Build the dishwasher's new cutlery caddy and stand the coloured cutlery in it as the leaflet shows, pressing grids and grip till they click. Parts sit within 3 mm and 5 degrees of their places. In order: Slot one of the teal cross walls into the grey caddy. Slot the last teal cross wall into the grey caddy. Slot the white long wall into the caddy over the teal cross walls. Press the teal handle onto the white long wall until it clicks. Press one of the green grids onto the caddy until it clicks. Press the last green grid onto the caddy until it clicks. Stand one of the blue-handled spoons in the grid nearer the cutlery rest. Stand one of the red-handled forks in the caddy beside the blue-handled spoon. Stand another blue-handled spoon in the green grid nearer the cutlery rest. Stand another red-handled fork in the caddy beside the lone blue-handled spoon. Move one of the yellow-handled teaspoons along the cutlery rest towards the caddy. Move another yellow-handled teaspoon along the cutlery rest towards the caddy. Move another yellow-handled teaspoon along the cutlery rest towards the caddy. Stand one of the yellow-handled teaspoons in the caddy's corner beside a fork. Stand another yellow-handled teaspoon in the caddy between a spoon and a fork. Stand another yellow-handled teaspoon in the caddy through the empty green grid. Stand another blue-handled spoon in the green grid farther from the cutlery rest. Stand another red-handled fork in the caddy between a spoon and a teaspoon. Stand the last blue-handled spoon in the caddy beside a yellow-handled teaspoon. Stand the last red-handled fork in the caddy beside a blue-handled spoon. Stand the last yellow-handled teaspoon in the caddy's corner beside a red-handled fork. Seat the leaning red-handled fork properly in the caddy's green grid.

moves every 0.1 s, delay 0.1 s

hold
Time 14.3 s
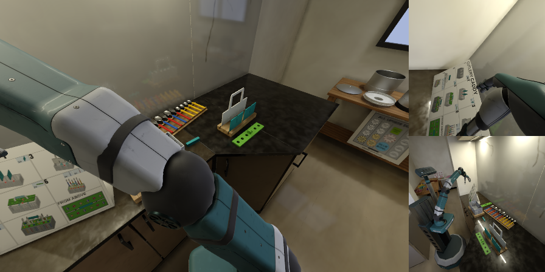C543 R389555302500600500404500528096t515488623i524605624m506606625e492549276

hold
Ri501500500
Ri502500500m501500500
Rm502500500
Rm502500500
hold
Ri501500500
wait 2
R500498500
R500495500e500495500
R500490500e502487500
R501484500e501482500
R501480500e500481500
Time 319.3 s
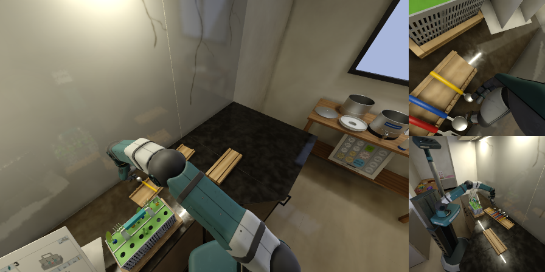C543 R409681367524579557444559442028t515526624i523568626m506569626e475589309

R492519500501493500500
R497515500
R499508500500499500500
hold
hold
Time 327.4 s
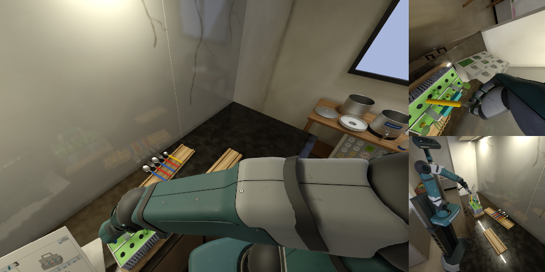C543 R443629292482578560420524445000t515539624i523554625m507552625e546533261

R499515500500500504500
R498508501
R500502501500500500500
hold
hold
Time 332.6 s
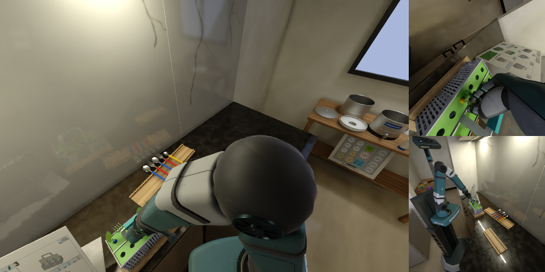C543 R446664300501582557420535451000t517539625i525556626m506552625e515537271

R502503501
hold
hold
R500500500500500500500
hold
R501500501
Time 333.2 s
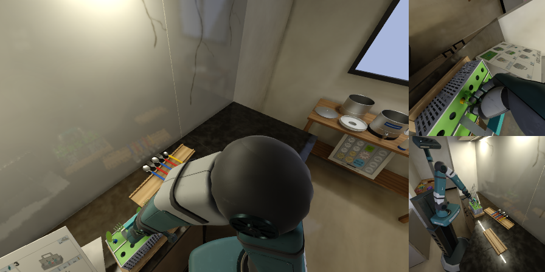C543 R446664299501583556420535451000t516539625i524555626m506552625e514537271

hold
R500500500t499511496
hold
hold
hold
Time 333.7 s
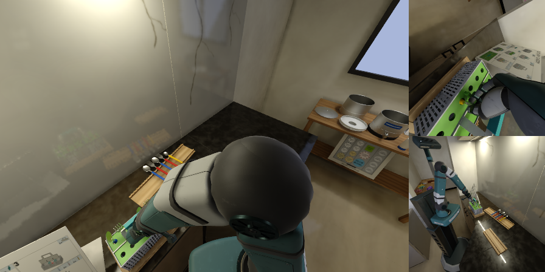C543 R446664299501583556420535451001t516538625i524556626m506552625e514537271

hold
Rt499505499i499496499
R501500501500500500500t500499500i500501500m500501500
Rt500498500i500502500m500503500
Rt500496500i500504500m500505500
Rt500494499i500506499m500509500
Rt500496499m500506500
Ri500502500
Rt499500500i500499500
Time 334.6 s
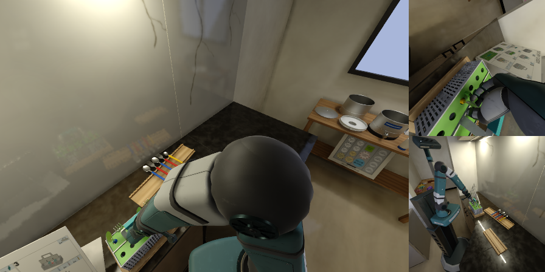C543 R446664299501583556420535451013t516533624i524562625m506560625e514537271

R502493499
R505482498500499499500t499499501i500501500m500502500
R509470499501499499500t500494500i500506500m500507500
R512461503501499499500
R512463516502499497500
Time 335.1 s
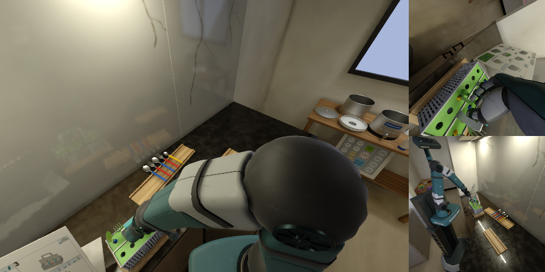C543 R449652299501582557421536450021t515529624i524565625m506565625e527533266

R509471531503500495500
R500482543504500494500
R491493549504499494500
R484503550503498493500
R480509549503497494500
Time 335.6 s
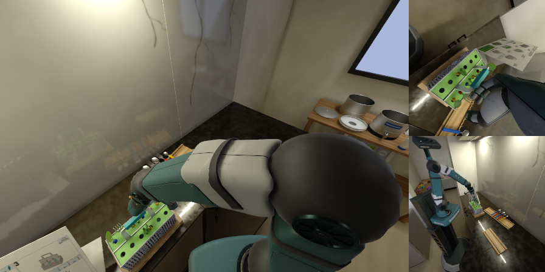C543 R447644320508578562427547451025t515527624i524567625m506567625e524534271

R479514547503495494500
R479518545503493494500
R479522543503492494500
R478525541502492494500
R478527540502492495500
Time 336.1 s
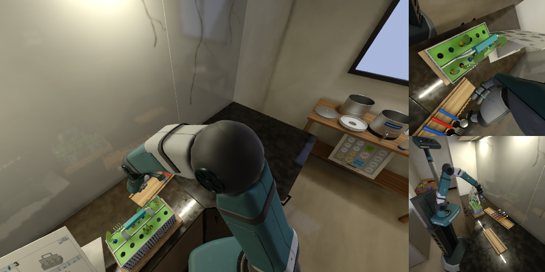C543 R434655346509574567441558444025t515527624i524567625m506567625e504544287

R479528539502493496500
R478528538502493496500
R478529538501493496500
R477529538501494497500
R478529537501495497500
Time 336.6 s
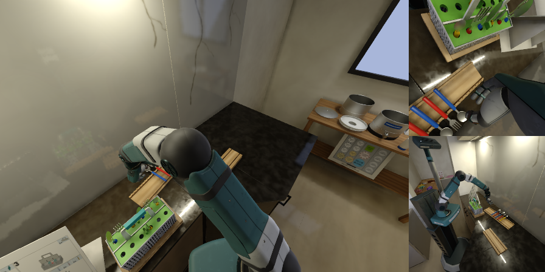C543 R424668364507572569452563439025t515527624i524567625m506567625e489563302

R479530536501495497500
R479531534501495498500
R481531530501496499500
R485529524501497499500
R491525515
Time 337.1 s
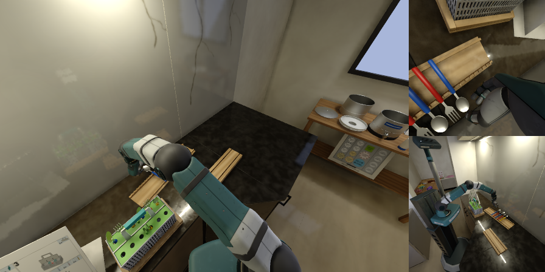C544 R413684381506572569459565436025t515527624i524567625m506567625e479587313

R496520508501499500500
R498512503
R499505501
hold
R501501500500500500500
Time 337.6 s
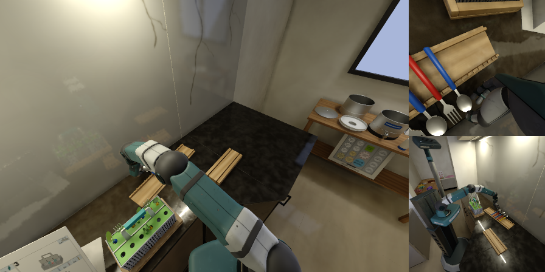C543 R412690383505572570460565436025t515527624i524567625m506567625e478594315

hold
R500500500
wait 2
R500501499
R500506499
R500512499500499500500
R500515500
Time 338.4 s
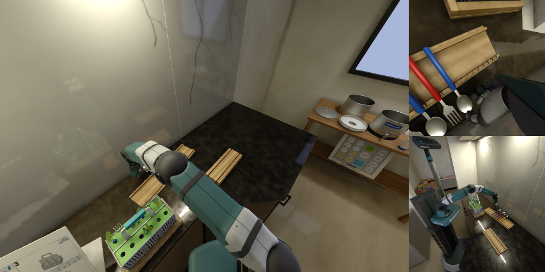C543 R412693383505572570461565435025t515527624i524567625m506567625e477595315

R500514501
R502511502
R503506504500501500500
R504503506
R505501507500501500500t500505500i500495500m500495500
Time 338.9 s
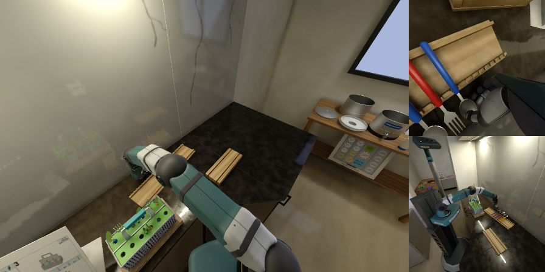C543 R412697384505572570460565436025t515527624i524567625m506567625e477599317

R504500506500502500500
R503500505i500495500m500495500
R502500503t500501500i499499500m500499500
Rt500504499i499497499m500498499
R500500501t500501500i500499500
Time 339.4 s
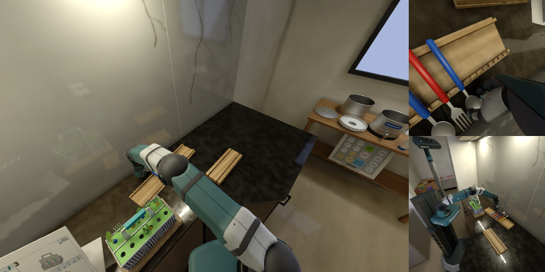C543 R414698387507572569459565436015t515531624i524562625m506562625e478600318

R500501501t500504499i500497499m500497499
R501501501t501507498i499496499m500496499
R501501501t500498500i500501500m500502500
Rt500501500i500500501m500501500
Rt500503500i500499500m500499500
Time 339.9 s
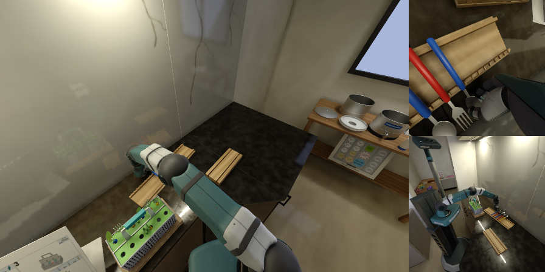C543 R414698387507572570459566437009t516536623i523559625m506560624e478601318

Rt500501501i500497500m500497501
Rt500501501i500495500
Rt499501501m500497501
Rt500503500i500496500m500495500
Rt500504500i500496500
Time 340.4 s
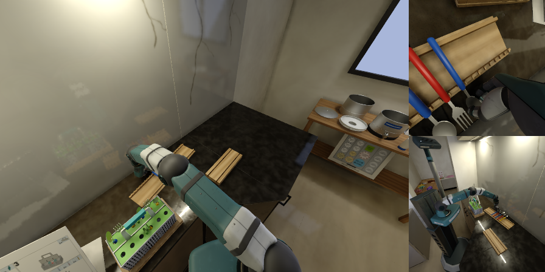C543 R414698387507572570459566437004t515537624i524555626m506556626e478601318

Rt500501500i500499500m500499500
Rt500505499i499498499m500499499
Rt501509497i499496498m500497498
Rt501511496i499495498
Rt501511496i499494498m500495498
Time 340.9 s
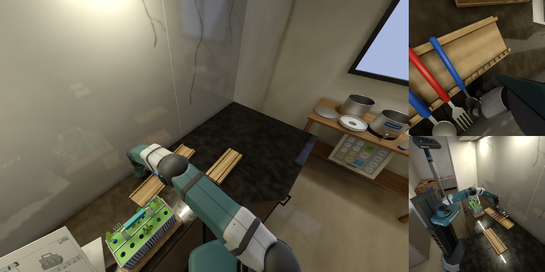C543 R414698387507572570459566437002t515538624i524554626m506555625e478601318

hold
hold
R500491500
R500482500500501500500
R501477500
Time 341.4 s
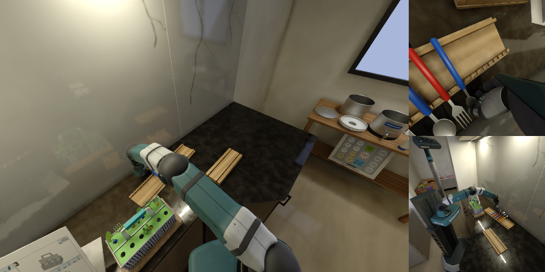C543 R414694387507572569459565437001t516539624i524554626m507554625e478598318

R501477500
R500485500
R500495500
hold
hold
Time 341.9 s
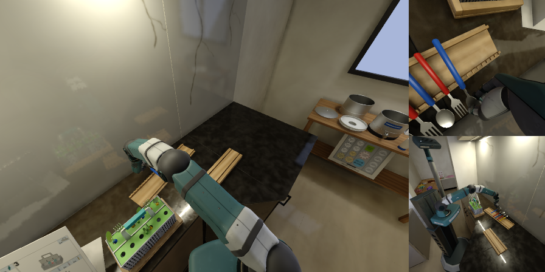C543 R414688387507572569458565437001t516539624i524554626m507554625e479594317

R499489494500500501500
R497481486501500502500
R493485471502500504500
R490494459503500507500
R489495452503501509500
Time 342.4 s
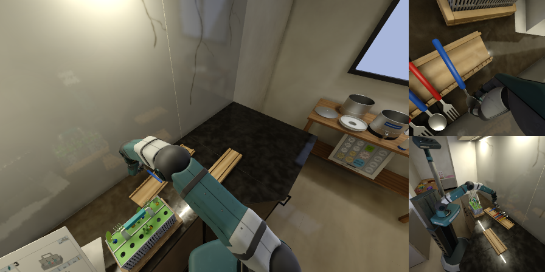C544 R411683376502570572454564439001t516539624i524554626m507554625e480581310

R490493450503502510500
R488494451502501511500
R486497455502500511500
R494499462502499509500
R503498469501499506500
